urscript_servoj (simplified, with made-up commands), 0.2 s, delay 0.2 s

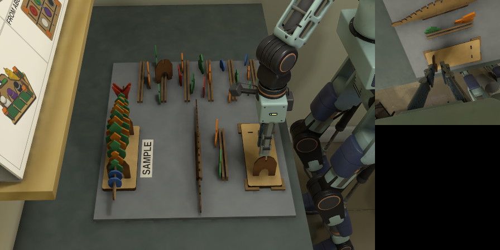R joints -48 35 -12 106 11 40 35, 403 307 130, 0 1 -100, -8 -100 -1, 20. Torso joints 403. Base. Camera 672 1150 1097, -6 -69 -72, -99 10 -1
servoj([-0.8429, 0.6055, -0.2030, 1.8516, 0.1931, 0.6938, 0.6047])
rq_move(218)
set_torso([0.403])
set_base([0.000, 0.000, 0.0000])

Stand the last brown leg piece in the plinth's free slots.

servoj([-0.6412, 0.5587, -0.1902, 1.8718, 0.1641, 0.7206, 0.3459])
set_base([0.000, 0.000, -0.0001])
